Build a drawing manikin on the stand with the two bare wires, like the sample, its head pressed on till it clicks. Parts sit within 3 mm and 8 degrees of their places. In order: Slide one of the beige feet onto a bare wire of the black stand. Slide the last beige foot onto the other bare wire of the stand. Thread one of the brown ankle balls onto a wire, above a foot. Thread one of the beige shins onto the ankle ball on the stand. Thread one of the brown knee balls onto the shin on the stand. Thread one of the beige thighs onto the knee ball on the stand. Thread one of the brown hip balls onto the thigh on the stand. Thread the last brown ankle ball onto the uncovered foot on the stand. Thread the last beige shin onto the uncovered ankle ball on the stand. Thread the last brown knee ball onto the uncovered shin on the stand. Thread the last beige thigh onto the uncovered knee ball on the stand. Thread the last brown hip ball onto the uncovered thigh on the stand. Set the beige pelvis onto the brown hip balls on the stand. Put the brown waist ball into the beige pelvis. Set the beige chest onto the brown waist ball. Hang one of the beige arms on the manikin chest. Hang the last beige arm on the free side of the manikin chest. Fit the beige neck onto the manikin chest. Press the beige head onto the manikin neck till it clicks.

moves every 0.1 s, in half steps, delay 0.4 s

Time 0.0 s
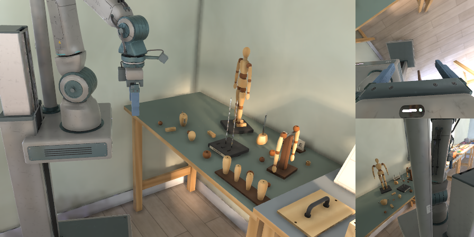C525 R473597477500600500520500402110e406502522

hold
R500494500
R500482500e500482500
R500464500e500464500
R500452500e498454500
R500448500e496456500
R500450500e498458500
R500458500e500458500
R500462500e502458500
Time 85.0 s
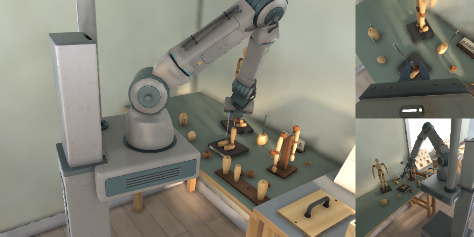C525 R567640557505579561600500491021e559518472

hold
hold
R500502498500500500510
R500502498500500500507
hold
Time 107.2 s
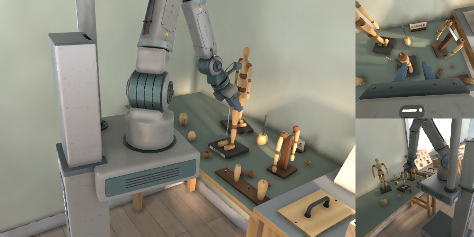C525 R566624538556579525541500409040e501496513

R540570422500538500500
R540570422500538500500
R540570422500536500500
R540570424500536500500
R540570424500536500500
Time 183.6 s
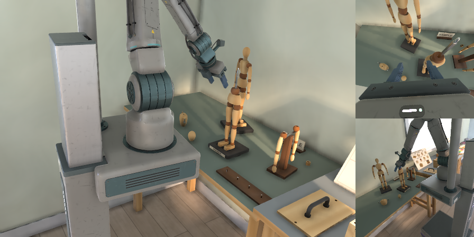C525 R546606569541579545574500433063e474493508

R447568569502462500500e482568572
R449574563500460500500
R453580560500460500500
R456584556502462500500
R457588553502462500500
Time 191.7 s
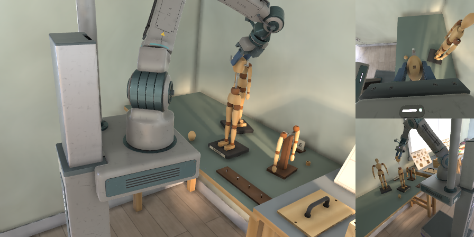C525 R563580561465579551582499557039e502501520

R500552500
R502568500e518526530
R502566500e516528532
R500550500e514522523
R500532498e508514512
R500514498
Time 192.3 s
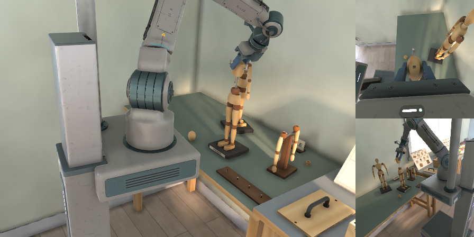C525 R562586561465579551582500557039e504503522

hold
hold
R500500502500500500510
R500500500500500500507
hold
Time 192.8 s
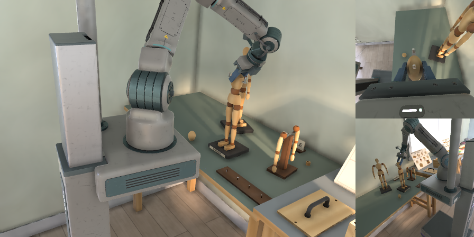C525 R563597560465579551582500557039e507508527

hold
hold
hold
R509478485
R523458468500502500500
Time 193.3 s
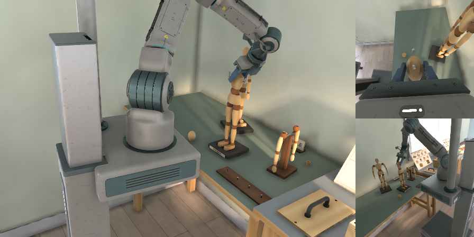C525 R563597561465579551582500557046e507508527

R541452447500510500500e515482475
R551464437500522500500e519486477
R553488441500530500500e520492484
R549510449500536500500e518500489
R546520452500538500500e519504496
R546524454500538500500e519506498
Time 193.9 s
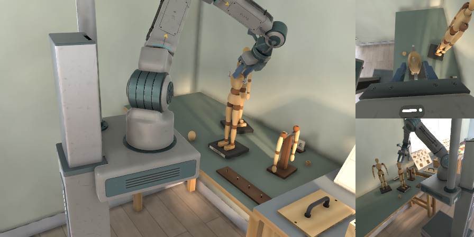C525 R567590554467579552584500555046e508505523

R546524454500540500500e520508500
R548526455500540500500e520510502
R547528460500538500500e521512506
R546530464500538500500e521516508
R549532469500538500500
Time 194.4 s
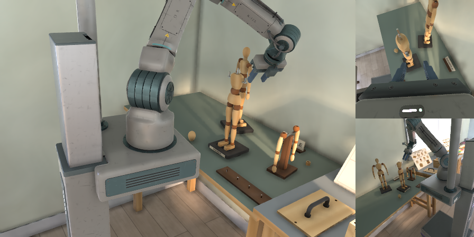C525 R580592540484579560597500526046e513505520

R548534473500538500500
R549538477498538500500
R548540483498540500500
R549542489500540500500e517532526
R548544493500538500500e519536528
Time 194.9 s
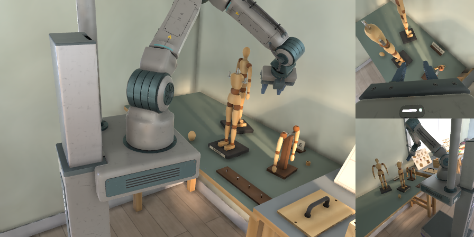C525 R592599530506578562600500491046e519508522

R549548498500538500500e516538530
R549550500500538498500e515540529
R549552500500538498500
R549554502500536500500
R544552507500530500500
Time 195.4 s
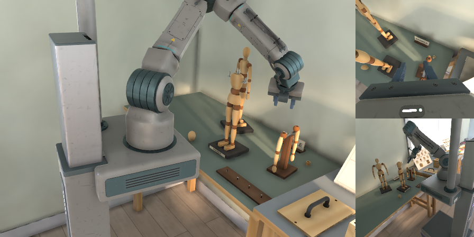C525 R605610526526579556590501456046e525516527

R533546509500520500500
R517526505
R506508501
R500500500
hold
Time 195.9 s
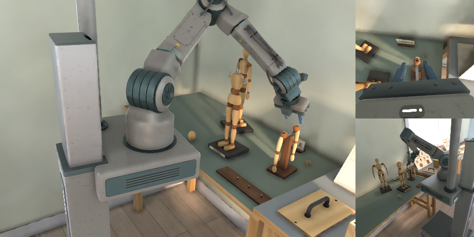C525 R618624526543579544571501430046e530527534

hold
hold
hold
R505514507498500500500
R510528512
R513534515
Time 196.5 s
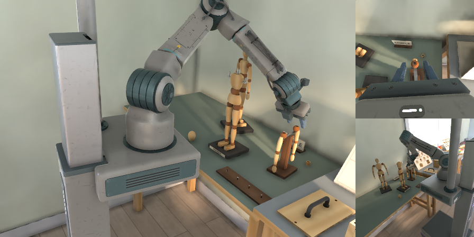C525 R620628527545579543569501427046e531530535

R512528513
R507516505
hold
R500500500
R500500500500500500468
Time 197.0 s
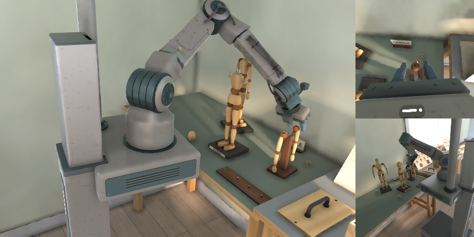C525 R622633530545579542569500427046e533534536

hold
hold
hold
hold
hold
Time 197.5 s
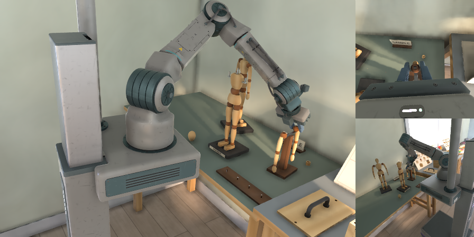C525 R623635530545579542569500427023e534536537

R500476500e487488502
R500452500
R502434502
R505426507
R510416520500496500500
R509408535500488500500e473458484
R489414543500478498500
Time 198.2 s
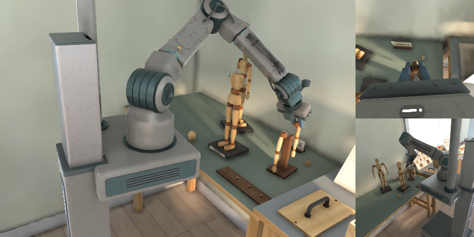C525 R623628530545579542569500427023e532533537

R469428545502468498500
R457438542502464498500
R455444542502462500500
R453448542502462500500e477470483
R451448541502462498500e476474485
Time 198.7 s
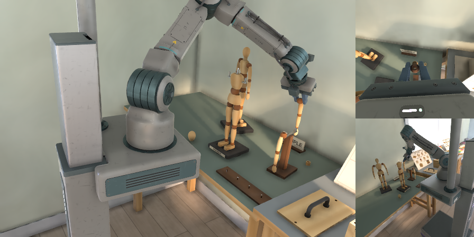C525 R623607538540579547576499436023e525521532

R449452541502464498500e479476484
R449456539502464500500e483478484
R447462540502462500500e484482487
R447466540502462500500
R447472542502464500500
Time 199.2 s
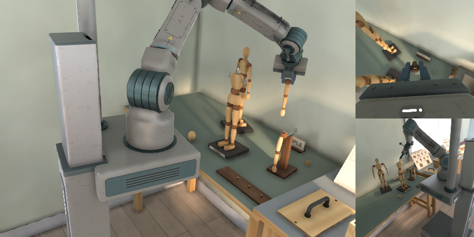C525 R610592549523577559594499465023e518512527

R445476542502464500500
R443482542504462501500
R441488541504462501500e491500502
R441494541502464500500e490504508
R438498543502464500500e492504511
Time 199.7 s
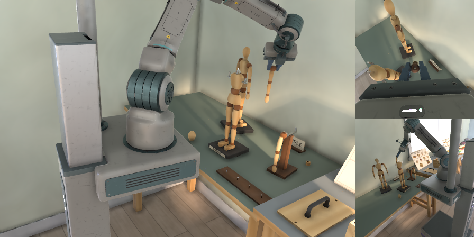C525 R596583560502576564600499498023e514507523

R438498543502462502500
R438502536502462502500
R430514525502464500500
R423522509502468500500
R432526494502476500500e479496502
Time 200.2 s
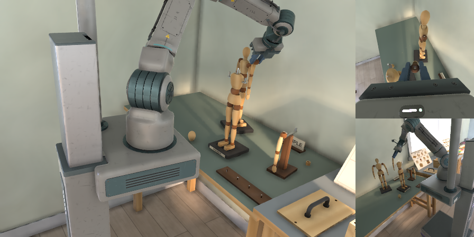C525 R581581571480575563595499532023e511506524

R452526484500484502500
R474518487
R491506494500498500500
hold
hold
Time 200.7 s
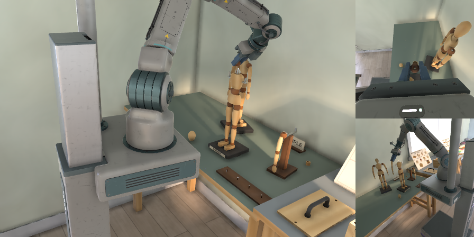C525 R563585575462574556582499557023e507506524

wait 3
R500500498
R496502497500498500500
R495502495
R493502495500496500500
R491502492
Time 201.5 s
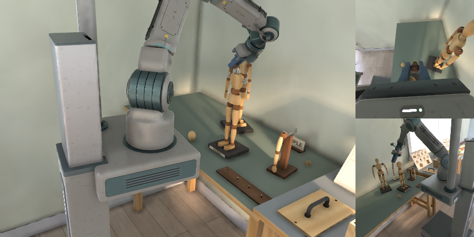C525 R561587574461574555581500558023e506505524

R491504492502496500500
R491504492502496498500
R491504492500496500500
R489504492500496500500
R491504494500496500500
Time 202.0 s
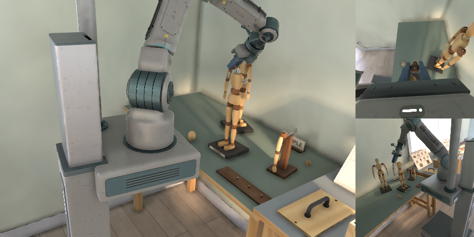C525 R559587572460574554580500560023e506505524

R493506495
R495508495500498500500
R496510497
R500512500
R500512500
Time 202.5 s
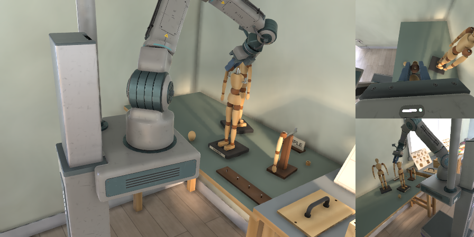C525 R557589570458574553578499563023e505504523

R500512500
R500512498e500508510
R500512498
R500510500
R500506500
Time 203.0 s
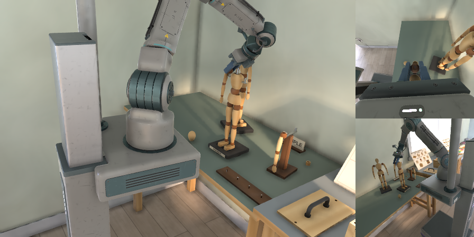C525 R556591570458574553577499564023e506505524

hold
R500502500
hold
hold
R502500500500500500510
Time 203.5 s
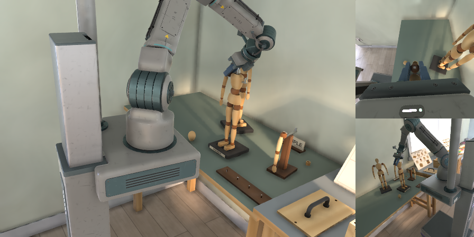C525 R556594570458574553577499564023e506506525

R500500500500500500507
hold
R500500500
hold
hold
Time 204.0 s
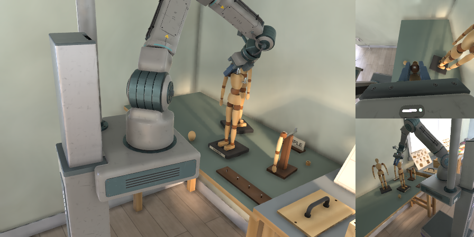C525 R556594570458574553577499563025e506506525

hold
R511478484
R525458468500502500517
R537450446500508498500e506476469
R540456433500516500500e503474464
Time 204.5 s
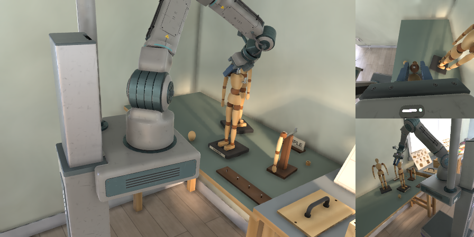C525 R556594570458574553577499563030e506506526

R535476427498528500500e499474463
R531494429498534500500e493476466
R526506432498536500500e492480470
R526510432498538500500e493482472
R526512432498538500500e493484474
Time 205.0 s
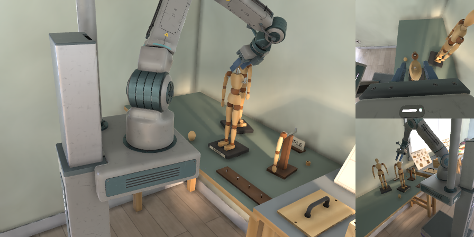C525 R564585558463574556582498557047e508502519

R525514434498538500500e496488479
R529518438496538499500
R532522443496536499500
R533526447498536500500
R534532452498538500500e513508509
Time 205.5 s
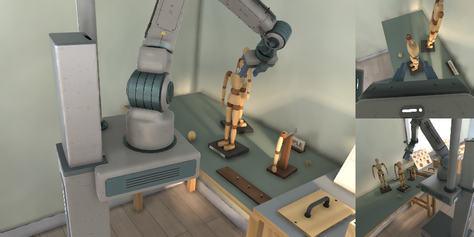C525 R571586540484575564597499526047e506497511

R535536456498538502500e517514518
R536540460498538502500e522518521
R538546463498538502500e526522524
R539550467498536500500e531526529
R540554473498536500500e534532533
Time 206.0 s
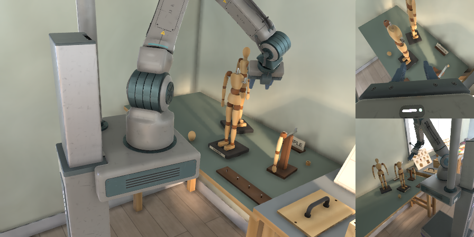C525 R579593525506576564600499491047e508496509

R544556476498538502500e536536536
R544560476498538502500e535542538
R544560476498538502500e536544536
R543562478498536502500e536548536
R542560482498534500500e536550536
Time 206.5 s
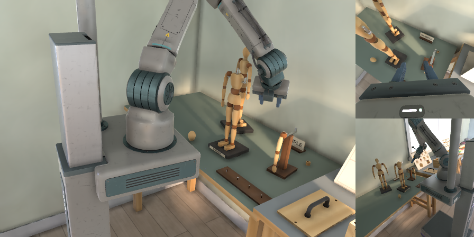C525 R589606517526577558591500459047e515502516

R537558489498528500500e532550533
R527548497500518500500e527544526
R514530501500508500500
R506510501
hold
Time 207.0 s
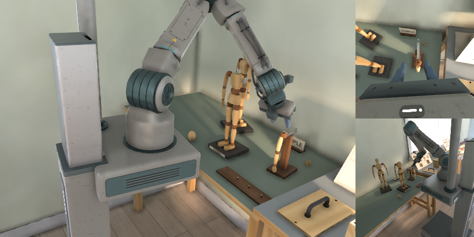C525 R601622511542579545573500431047e526515525

hold
hold
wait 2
R505512507
R509526514500502500500
R513532517
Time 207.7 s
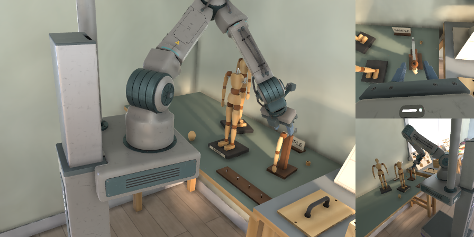C525 R603628511545579542569500427047e529521529

R511528515
R507516507
hold
hold
R500500500500500500468
